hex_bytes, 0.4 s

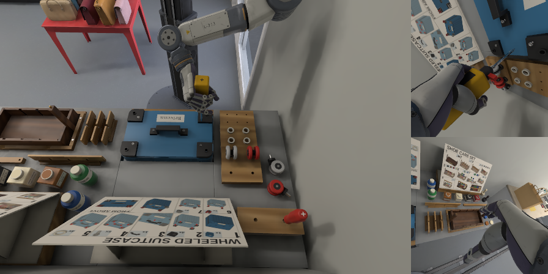R -430 257 572, 0 100 0, -63 0 -78, 96, tips 15 -12 123, 21 106 124, 4 106 125, -13 107 122, -28 104 102. L 33 531 424, 88 41 -23, 40 -41 82, 12, tips 16 -32 122, 26 -79 126, 5 -39 103, -9 -31 91, -20 -35 101. Base. Camera 723, 1 87 49, 100 -1 0

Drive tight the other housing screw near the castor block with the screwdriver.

8008008008008008000008008008008008008008008008008008008008008008008F38BB7F28737D3845FEB800800800800800800800800800800800800800800800800800800
